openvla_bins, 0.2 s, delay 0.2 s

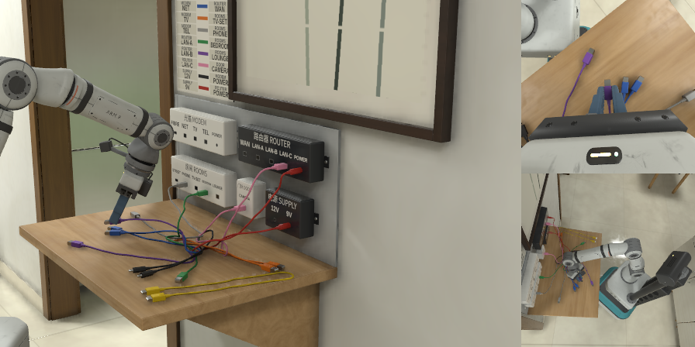R -337 101 1772, -43 88 19, -4 -23 97, 14. Base. Camera 564, 0 -97 -23

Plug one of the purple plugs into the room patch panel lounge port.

138 120 132 129 172 140 0 128 128 128
